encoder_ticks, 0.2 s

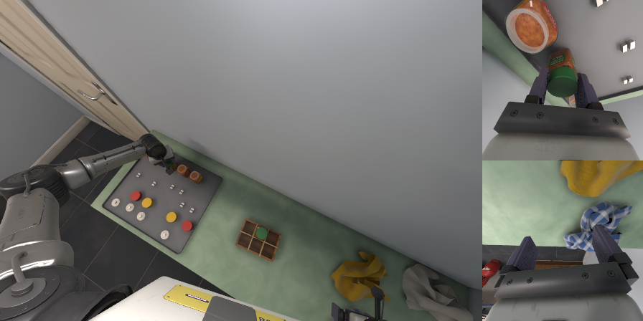R joints -6 91 -82 137 2 -45 88, 50 -398 170, 0 0 -100, 0 -100 0, 94. L joints 32 59 -68 84 63 -59 -114, 420 442 85, 0 0 -100, -62 78 0, 46. Torso joints 579. Base. Head 15 69. Camera 214 15 883, 35 10 -93, 26 -97 0
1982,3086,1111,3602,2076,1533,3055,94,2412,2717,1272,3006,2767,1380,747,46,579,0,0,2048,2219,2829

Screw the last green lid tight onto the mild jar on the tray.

1982,3091,1111,3604,2074,1535,3056,94,2425,2708,1236,2984,2772,1406,493,36,578,0,0,2048,2220,2829
